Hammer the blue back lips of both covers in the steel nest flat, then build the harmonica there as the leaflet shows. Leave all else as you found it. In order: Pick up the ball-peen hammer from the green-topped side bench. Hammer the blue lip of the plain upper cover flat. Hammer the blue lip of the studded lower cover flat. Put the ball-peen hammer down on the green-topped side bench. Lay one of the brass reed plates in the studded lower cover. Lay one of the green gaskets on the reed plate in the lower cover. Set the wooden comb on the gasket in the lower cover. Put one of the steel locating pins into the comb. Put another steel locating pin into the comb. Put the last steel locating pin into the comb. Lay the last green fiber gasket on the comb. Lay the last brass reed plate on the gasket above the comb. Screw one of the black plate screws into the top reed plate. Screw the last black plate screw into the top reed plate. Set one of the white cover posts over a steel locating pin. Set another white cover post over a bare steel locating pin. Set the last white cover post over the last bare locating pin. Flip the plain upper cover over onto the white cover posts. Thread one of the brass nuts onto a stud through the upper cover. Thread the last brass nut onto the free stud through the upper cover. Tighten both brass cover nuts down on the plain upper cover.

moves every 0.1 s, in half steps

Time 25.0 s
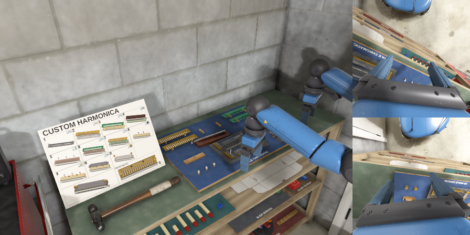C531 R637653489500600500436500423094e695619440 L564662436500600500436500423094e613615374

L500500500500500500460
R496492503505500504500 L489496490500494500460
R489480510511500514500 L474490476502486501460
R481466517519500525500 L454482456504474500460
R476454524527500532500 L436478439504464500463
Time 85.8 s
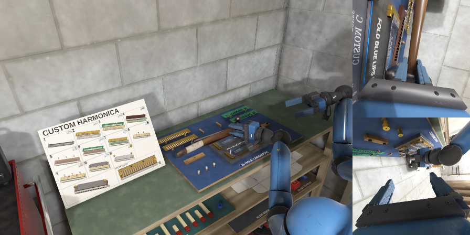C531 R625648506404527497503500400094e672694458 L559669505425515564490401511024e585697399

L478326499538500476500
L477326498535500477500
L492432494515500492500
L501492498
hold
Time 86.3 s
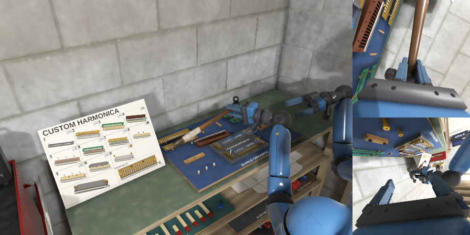C531 R625648506404527497503500400094e672694458 L556643505427512567477403492023e585687406

hold
hold
hold
L484498483498488499500
L468498469498478499500
L465496466499478497500
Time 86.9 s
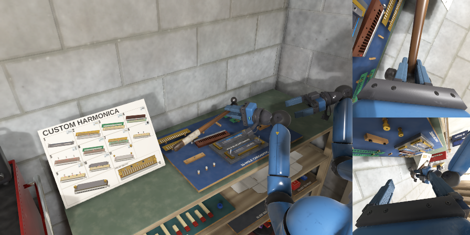C531 R625648506404527497503500400094e672694458 L552643502421513560478403491023e584687406

L474520470493480501500
L500634487466488515500
L522714501450496523500
L505542503493500506500
L485350495535502483500
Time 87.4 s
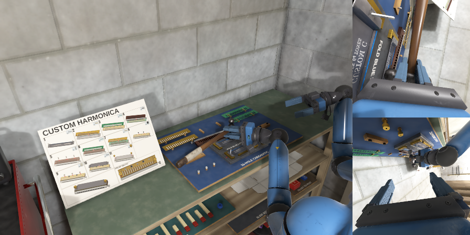C531 R625648506404527497503500400094e672694458 L551665499415515550486401506023e584694401

L495468497504500495500
L520654500463500518500
L505538503494500508500
L484350497535502481500
L494466499505500494500
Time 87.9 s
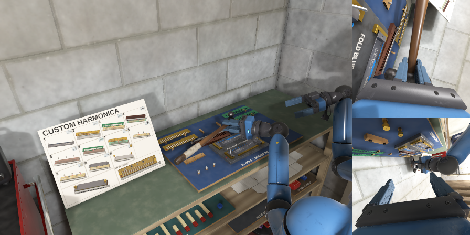C531 R625648506404527497503500400094e672694458 L550660499415515551484401502023e584690404

L520654500463500518500
L506538501492500507500
L482328496541502479500
L476324495538500480500
L492432494514500493500
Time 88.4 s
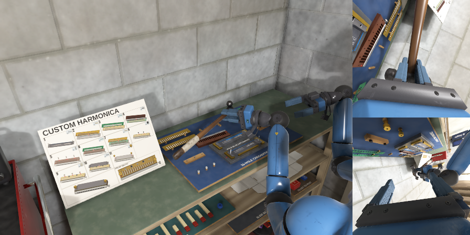C531 R625648506404527497503500400094e672694458 L548644498416515553477403491023e584686407

L499492497
L500498500501500503500
hold
hold
hold
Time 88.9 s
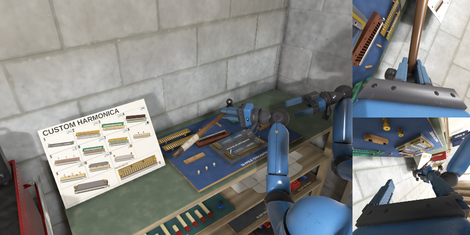C531 R625648506404527497503500400094e672694458 L548643498416514553477403490023e584686407

L482494487500498500500
L461492479
L455492479500498500500
L466516482494496504500
L496634494468498516500
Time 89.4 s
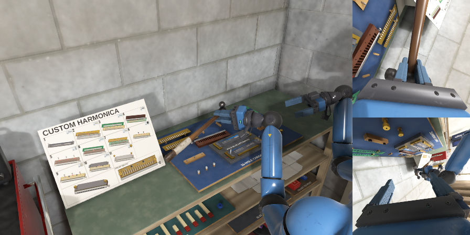C531 R625648506404527497503500400094e672694458 L539647494415515550479402494023e580689406

L522712504449500524500
L506540501490500506500
L485350495535500481500
L495468497505500494500
L520654500463500518500
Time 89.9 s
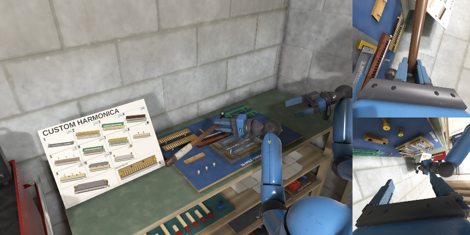C531 R625648506404527497503500400094e672694458 L541663494414518548484402507023e579693403

L506538501494500508500
L484350497535502481500
L493466501503500493500
L520652500461498517500
L506538501494500508500
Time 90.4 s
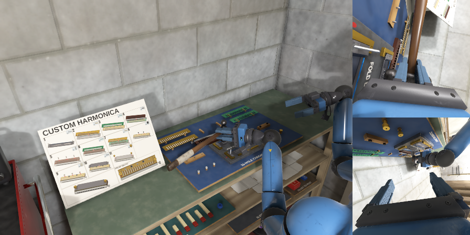C531 R625648506404527497503500400094e672694458 L542667494413513547490401508023e580698399

L483350494535502481500
L494466499505500494500
L519654502463500518500
L506538501492500507500
L483350494535502483500
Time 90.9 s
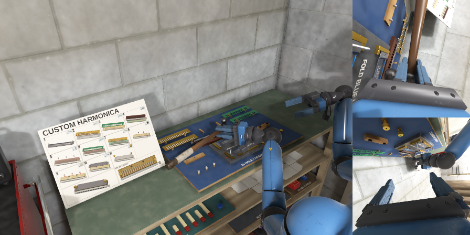C531 R625648506404527497503500400094e672694458 L541658494414515549484401502023e580698399

L494466499504500495500
L520654500463498518500
L506540501495500506500
L483350494537502482500
L494466499504500495500
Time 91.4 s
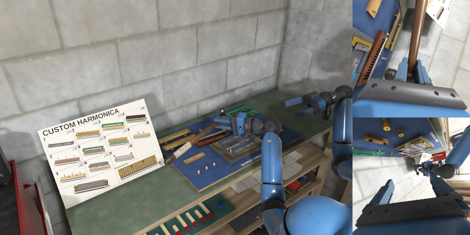C531 R625648506404527497503499400094e672694458 L540650494415515550480402496023e579693403

L519654502461500517500
L506538501494500508500
L485350495536500484500
L494466499506500496500
L520654500463500518500
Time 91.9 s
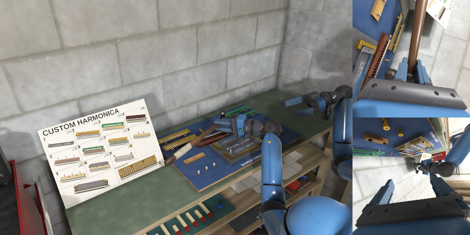C531 R625648506404527497503500400094e672694458 L541662494414517548484401506023e579694402

L506540501492500507500
L483350494535500481500
L494466499505500494500
L519652502463500518500
L506538501494500508500
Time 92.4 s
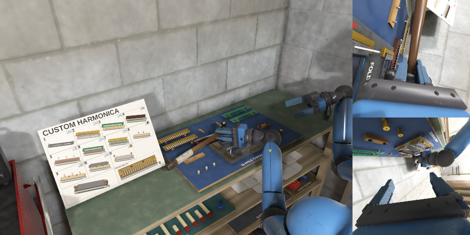C531 R625648506404527497503500400094e672694458 L542668494413516547488401510024e580698399

L481326493541502479500
L478326494538502480500
L493430492516500494500
hold
hold
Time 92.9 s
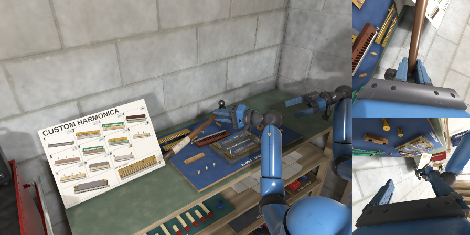C531 R625648506404527497503500400094e672694458 L539642493415514551477403490023e579689406

hold
hold
L501496498
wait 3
L505520498495500502500
L519634502466500515500
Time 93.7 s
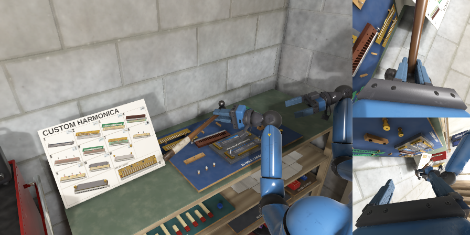C531 R625648506404527497503500400094e672694458 L539644493415515551478403491023e579689405

L526714506449500524500
L504542500491500505500
L483348494535500481500
L494470499504500495500
L519654502463500518500
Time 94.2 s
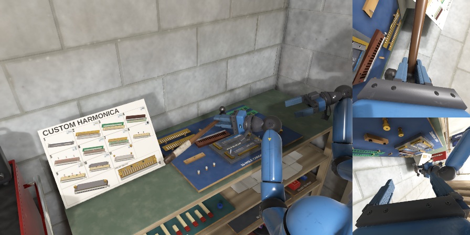C531 R625648506404527497503500400094e672694458 L540655494415518549481402502023e579694402

L506538501492500507500
L485350495535500483500
L494466499506500496500
L519652502463500518500
L506538501493500506500
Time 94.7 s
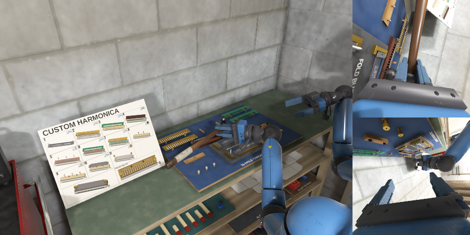C531 R625648506404527497503500400094e672694458 L542668494413516547488401511023e580699399

L483350494535502481500
L494466499504500495500
L519654502463498518500
L506538501495500506500
L483350494537502482500
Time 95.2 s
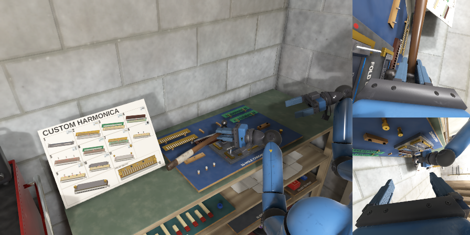C531 R625648506404527497503500400094e672694458 L542664494414516548486401507023e580698399

L494468499506500496500
L519654502463500518500
L506540501492500507500
L485350495535500483500
L496468498504500495500
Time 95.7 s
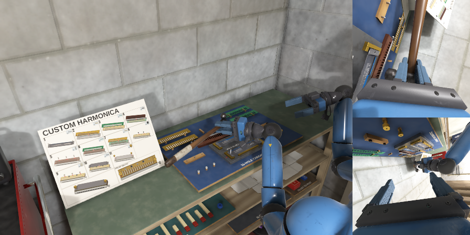C531 R625648506404527497503499400094e672694458 L540653494415516550481402498023e580693403

L519654502463500518500
L504540500492500507500
L483350494535502481500
L494468499506500496500
L519652502463500518500
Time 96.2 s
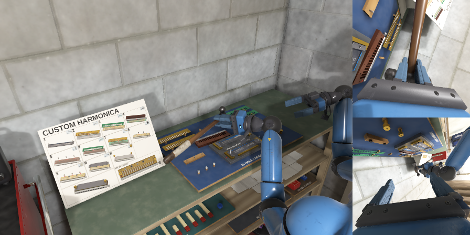C531 R625648506404527497503499400094e672694458 L540650494415516550480402496023e579694402

L506540501492500507500
L485350495535500481500
L496468500506500496500
L519654502463500518500
L504538500492500507500
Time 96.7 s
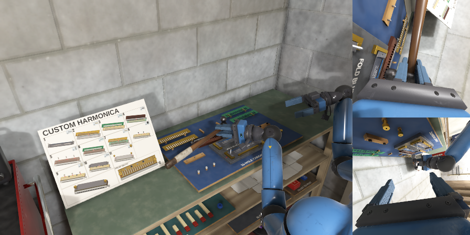C531 R625648506404527497503500400094e672694458 L542663494414518548484402507023e580699399

L481326493541502479500
L479326492538502480500
L494434493514500493500
L501492498
hold
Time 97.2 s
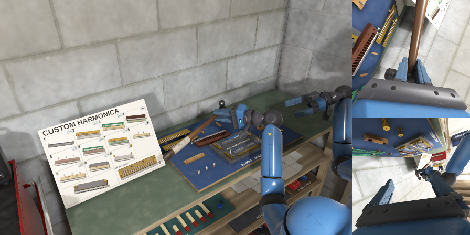C531 R625648506404527497503500400094e672694458 L539642493416515551476403490023e579688406

hold
hold
hold
L501498498501500503500
L504520500497500505500
L518634504470500517500
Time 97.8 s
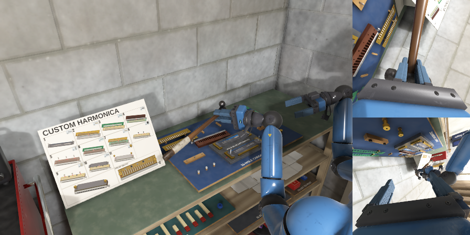C531 R625648506404527497503500400094e672694458 L539644493415514551478403491023e579690405

L526714506450500525500
L504544500490500506500
L482350496534500480500
L496468500504500495500
L519654502462500520500
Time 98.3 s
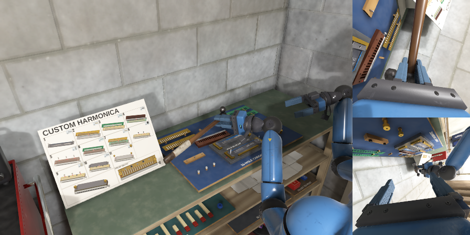C531 R625648506404527497503500400094e672694458 L541656494415517549482402501023e580694402

L504538500494500508500
L483350494535500481500
L494466499503500493500
L519654502463500518500
L506540501492500507500
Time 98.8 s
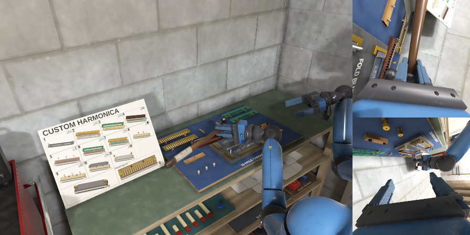C531 R625648506404527497503500400094e672694458 L542668494413515548488401510024e580699398

L485350495535500481500
L494466499506500496500
L519652502465500519500
L506540501492500507500
L483350494534502480500
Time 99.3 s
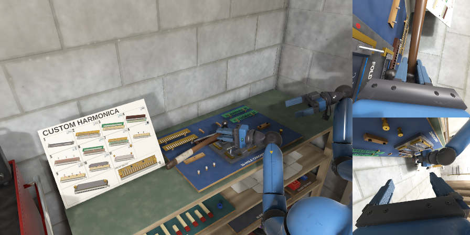C531 R625648506404527497503500400094e672694458 L542664494413514548487401506023e580698399

L494468499504500495500
L520654500463500518500
L506538501494500508500
L482350496535500481500
L494468499504500495500
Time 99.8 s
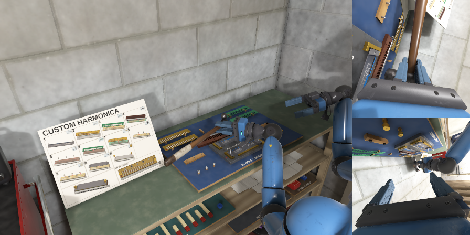C531 R625648506404527497503499400094e672694458 L541652494414515550481402497023e580693403

L520654500463500518500
L506540501492500507500
L482350496535502481500
L494468499506500496500
L520654500463500518500
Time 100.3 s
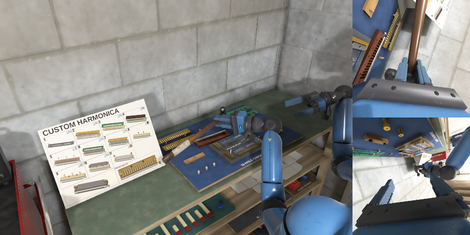C531 R625648506404527497503500400094e672694458 L541656494415517549482402501023e580694402

L506538501492500507500
L485350495535500481500
L494468499504500495500
L519656502462500520500
L506540501492500507500
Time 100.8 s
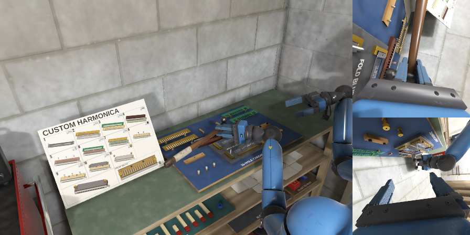C531 R625648506404527497503500400094e672694458 L542668494413514547489401510023e580699398

L481328493542502478500
L477326493539502479500
L493432492
hold
L502498501
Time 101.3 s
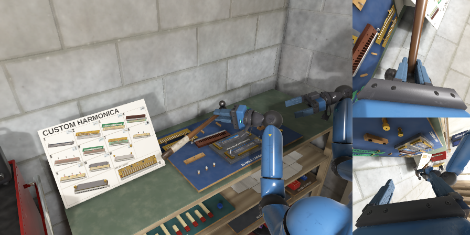C531 R625648506404527497503500400094e672694458 L539642493415514551478403490023e579689406

L502498501502500501500
hold
hold
L501498498
hold
L501498498500500500500
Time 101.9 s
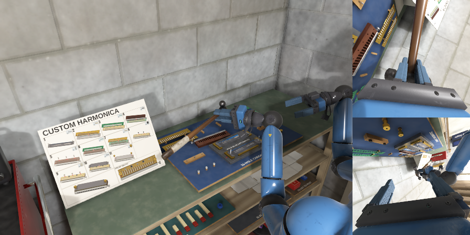C531 R625648506404527497503500400094e672694458 L539643493415514551478403490023e579689406

L503520499493500501500
L515634505466500515500
L525712507450500525500
L504542500492500507500
L484350492534500480500
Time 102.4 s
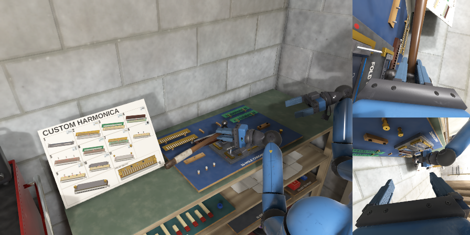C531 R625648506404527497503500400094e672694458 L542664494414515548486401507023e580698399

L495468497504500495500
L519652502465500519500
L505540503492500507500
L483350494534500480500
L494466499505500494500
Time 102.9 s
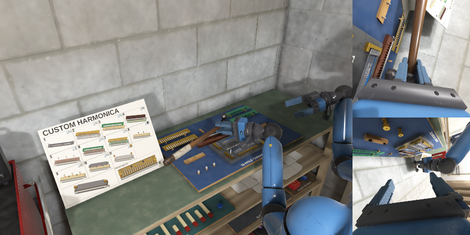C531 R625648506404527497503499400094e672694458 L541653494415516550481402499023e580693403

L519652502465500519500
L506538501494500508500
L483350494535502481500
L494468499504500495500
L519654502464498521500
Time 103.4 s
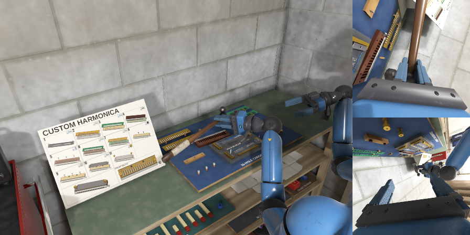C531 R625648506404527497503500400094e672694458 L541656494415517549481402502023e579694402

L506540501492500507500
L485352495534502479500
L494468499505500494500
L517652501464500521500
L506538501492500507500
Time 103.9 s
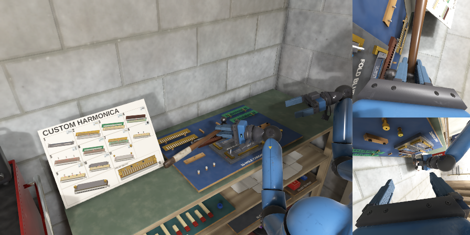C531 R625648506404527497503500400094e672694458 L542663494414517548484402507023e580699398

L485350495534502480500
L494468499505500494500
L517654501465500519500
L506540501492500507500
L485350495535500481500
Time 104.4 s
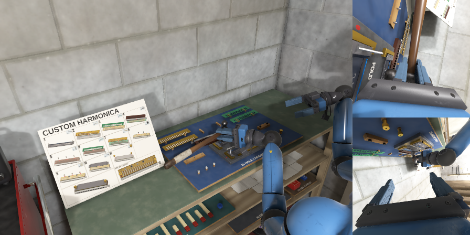C531 R625648506404527497503500400094e672694458 L542665494414516548486401507023e580698399

L496468500506500496500
L519652502464500521500
L504540500492500507500
L483350494534502480500
L494468499504500495500
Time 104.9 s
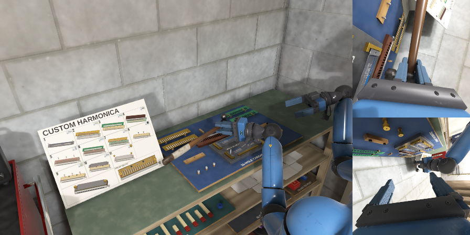C531 R625648506404527497503499400094e672694458 L540653494415516550481402498023e580693403

L519654502465500519500
L506540501492500507500
L483328494540500477500
L478328494539500479500
L493430492
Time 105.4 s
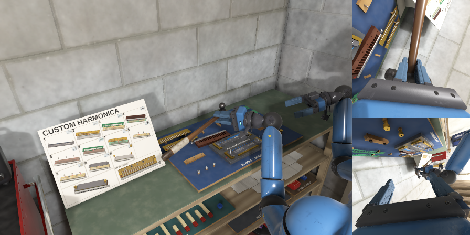C531 R625648506404527497503500400094e672694458 L539644493415516551476403491023e579689406

hold
hold
hold
hold
hold
L503496499500502500500
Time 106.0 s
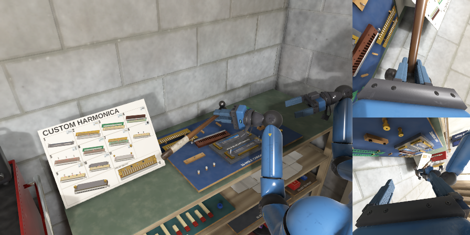C531 R625648506404527497503500400094e672694458 L539643493415515551477403491023e579689406

L504520500493502501500
L518634504465500517500
L525712507450498527500
L504540502492500507500
L484350492534502480500
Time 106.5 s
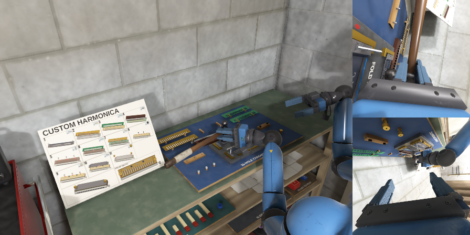C531 R625648506404527497503500400094e672694458 L543668494413515547488401511023e580698399

L495470497505500494500
L519654502464500521500
L505538503494500508500
L485350495534500479500
L494468499505500494500
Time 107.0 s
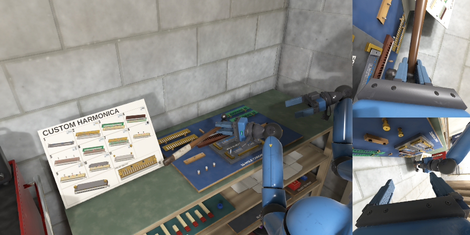C531 R625648506404527497503499400094e672694458 L541653493415517550480402500023e580693403

L517652501464500521500
L506540501492500507500
L485350495534502480500
L494468499505500494500
L519654502464500521500
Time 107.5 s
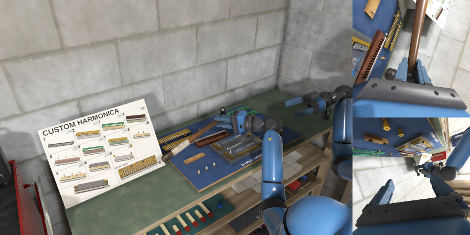C531 R625648506404527497503500400094e672694458 L541656493415518549480402503023e580694402

L506538501492500507500
L485350495534500480500
L494468499506500496500
L519652502464500521500
L506538501494500508500
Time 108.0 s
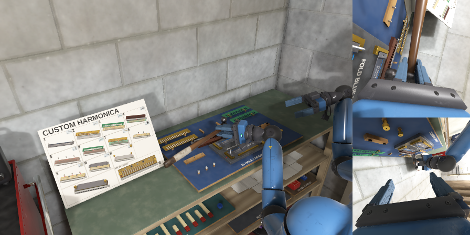C531 R625648506404527497503500400094e672694458 L543668494413517547488401512023e580699398

L485350495535502481500
L494468499507500494500
L517654501465500519500
L506542501492500507500
L485350495532502480500
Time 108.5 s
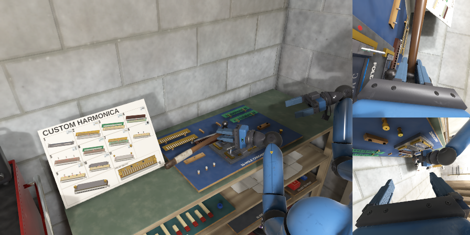C531 R625648506404527497503500400094e672694458 L543665493414515548487401507023e580698399

L494466499503500493500
L517654501464498521500
L506540501494500508500
L485350495535502481500
L496468500504500495500
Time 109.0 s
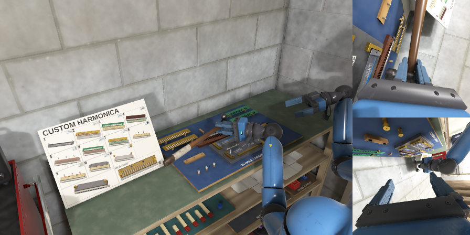C531 R625648506404527497503499400094e672694458 L541653493415517550480402499023e580693403

L519654502464500521500
L506540501494500508500
L481328493540500477500
L478326494537500478500
L493430492514500493500
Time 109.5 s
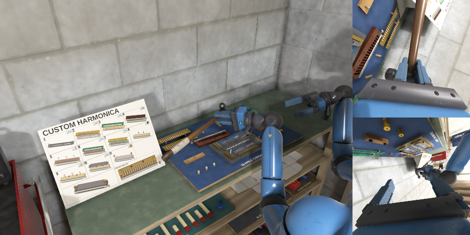C531 R625648506404527497503499400094e672694458 L540645493415517550477403494023e580688406

L501492498
hold
hold
hold
hold
